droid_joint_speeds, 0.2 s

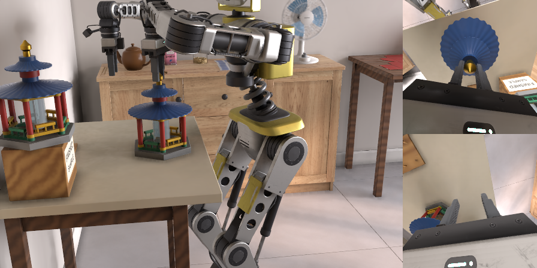R joints 119 71 -107 116 -77 95 -111, 372 -311 1015, 0 0 -100, -42 -91 0, 52. L joints 100 10 -79 109 104 -99 -126, 309 -27 1040, 0 0 -100, 72 70 0, 26. Torso joints 389. Base. Camera 825 1357 1358, -41 -85 -33, -90 44 -2

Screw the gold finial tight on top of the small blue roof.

[0.00, 0.00, 0.00, 0.00, 0.00, 0.00, 0.00, 0.53, -0.12, -0.03, 0.11, 0.00, -0.08, -0.11, -1.19, 0.86, 0.000, 0.000, 0.000, 0.00]
